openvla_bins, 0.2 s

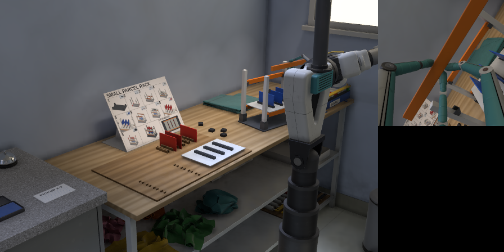R 525 -310 2506, -59 -27 76, 1 94 34, 19, tips 0 -22 199, 8 10 197, -8 10 197. Base. Camera 945, 0 -93 -36

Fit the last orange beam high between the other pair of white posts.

138 146 143 132 139 135 7 128 128 128 128 128 128 128 128 128 128 128 128
